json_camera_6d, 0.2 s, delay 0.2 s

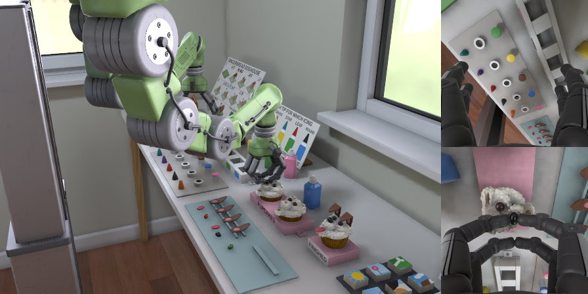R 130 103 1273, 2 93 37, -93 16 -34, 8, tips 18 -12 131, 18 11 131, -18 7 130, -18 -7 130. L -89 -117 1563, 2 93 37, 99 4 -15, 126, tips 18 74 147, 18 -74 147, -18 -74 147, -18 74 147. Base. Camera 639, -2 -93 -37
{"right": {"position": [0.130, 0.103, 1.273], "rotation": [0.374, 0.334, -0.865, -0.927, 0.158, -0.339], "gripper": 0.008, "thumb": [0.018, -0.012, 0.131], "index": [0.018, 0.011, 0.131], "middle": [-0.018, 0.007, 0.130], "ring": [-0.018, -0.007, 0.130]}, "left": {"position": [-0.089, -0.117, 1.563], "rotation": [0.157, -0.371, 0.915, 0.987, 0.037, -0.155], "gripper": 0.126, "thumb": [0.018, 0.074, 0.147], "index": [0.018, -0.074, 0.147], "middle": [-0.018, -0.074, 0.147], "ring": [-0.018, 0.074, 0.147]}, "base": [0.000, 0.000, 0.000]}

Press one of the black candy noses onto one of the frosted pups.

{"right": {"position": [0.130, 0.106, 1.275], "rotation": [0.377, 0.335, -0.863, -0.926, 0.161, -0.342], "gripper": 0.010, "thumb": [0.018, -0.014, 0.130], "index": [0.018, 0.013, 0.131], "middle": [-0.018, 0.009, 0.130], "ring": [-0.018, -0.009, 0.130]}, "left": {"position": [-0.089, -0.117, 1.563], "rotation": [0.157, -0.371, 0.915, 0.987, 0.037, -0.155], "gripper": 0.126, "thumb": [0.018, 0.074, 0.147], "index": [0.018, -0.074, 0.147], "middle": [-0.018, -0.074, 0.147], "ring": [-0.018, 0.074, 0.147]}, "base": [0.000, 0.000, 0.000]}
